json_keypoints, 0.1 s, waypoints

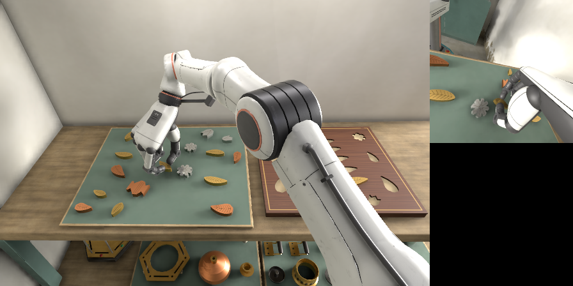R 478 505 35, 0 -1 -100, -91 42 -1, 4, tips 24 47 155, 26 82 157, 9 63 92, -14 59 82, -31 58 74. Base. Camera -35 213 605, 74 19 -65, 22 -97 -4
{"arm": {"points": [477.3, 505.5, 155.1, 488.7, 499.8, 35.1, 466.9, 510.0, 35.0], "thumb": [24.3, 47.1, 155.3], "index": [26.0, 82.0, 157.4], "middle": [9.3, 62.9, 92.1], "ring": [-13.9, 59.1, 82.1], "little": [-31.1, 58.4, 74.4]}, "base": [0.0, 0.0, 0.000]}

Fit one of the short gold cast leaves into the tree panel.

{"arm": {"points": [492.3, 486.9, 161.8, 501.2, 481.0, 41.9, 484.0, 491.1, 41.8], "thumb": [25.3, 59.0, 150.3], "index": [27.5, 72.0, 152.3], "middle": [9.3, 63.9, 89.1], "ring": [-14.9, 61.1, 80.1], "little": [-31.1, 59.4, 72.4]}, "base": [-0.1, 0.1, 0.000]}
